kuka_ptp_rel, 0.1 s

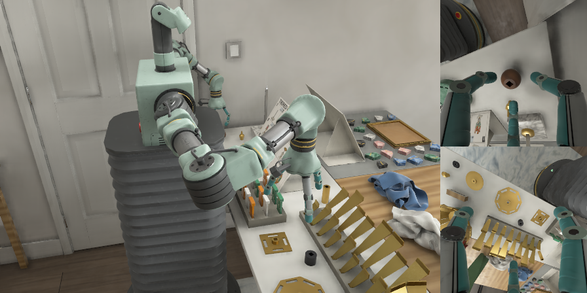R joints 117 85 -99 119 -127 131 77, 336 -451 372, 0 0 -100, 0 100 0, 142, tips 0 -82 147, 71 41 147, -71 41 147. L joints 11 91 -54 80 -85 57 67, 269 629 80, 3 -14 -99, -23 96 -14, 66, tips 0 41 147, 35 -21 146, -35 -21 147. Torso joints 433. Base. Camera 40 -1212 969, 11 87 -49, 99 -14 -3

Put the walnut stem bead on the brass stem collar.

L: PTP_REL {A1 0.13, A2 -0.80, A3 0.15, A4 -0.69, A5 -0.61, A6 0.25, A7 -0.04}
